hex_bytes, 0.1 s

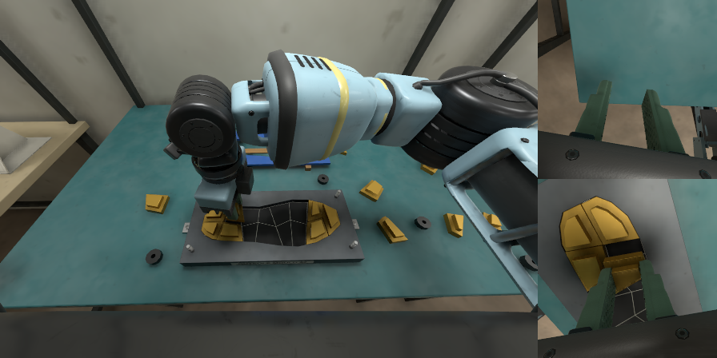R -71 326 184, 1 100 0, 15 -1 99, 25. L -456 262 107, 0 100 -1, 99 0 -17, 32. Base. Head 0 52. Camera 388, 0 78 62, 100 0 0

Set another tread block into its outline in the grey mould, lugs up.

7FF801819800800800E0C800800800800800800B67800800800800800
